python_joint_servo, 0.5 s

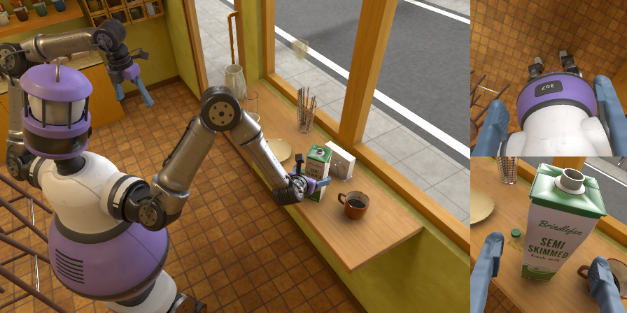R joints 145 20 124 120 118 60 35, 421 -591 167, 85 -13 -50, -15 -99 0, 100. L joints 150 4 -98 78 -30 99 -105, 306 -39 441, 0 0 -100, 0 -100 0, 100. Torso joints 314. Camera -317 -719 1013, 62 34 -71, 41 -91 -9
right.servo_j([2.534, 0.351, 2.166, 2.088, 2.064, 1.055, 0.612])
right.gripper.move(0.100)
left.servo_j([2.625, 0.064, -1.718, 1.370, -0.528, 1.727, -1.829])
left.gripper.move(0.100)
torso.move(0.314)

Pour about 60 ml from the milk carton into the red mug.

right.servo_j([2.416, 0.407, 2.305, 1.937, 2.152, 0.979, 0.613])
left.servo_j([2.625, 0.066, -1.718, 1.374, -0.528, 1.724, -1.828])
torso.move(0.315)
